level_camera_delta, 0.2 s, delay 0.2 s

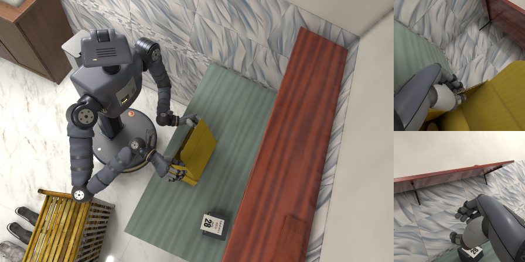R 131 1025 214, 95 31 -8, 10 -53 -84, 30, tips 15 24 124, 21 69 126, 4 69 125, -13 70 122, -27 72 109. L 256 1193 473, 78 0 -63, -63 0 -78, 0, tips 15 -40 124, 21 -53 125, 4 -54 125, -13 -53 121, -28 -55 109. Base. Camera 2190, 17 92 35, 98 -18 0

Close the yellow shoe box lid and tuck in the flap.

R532442559475496525499t500501500i500500500m500500500r500499500l500500500 L501502499501500501500t501484494i499507498m500504499r501503498l500501500 B500500500
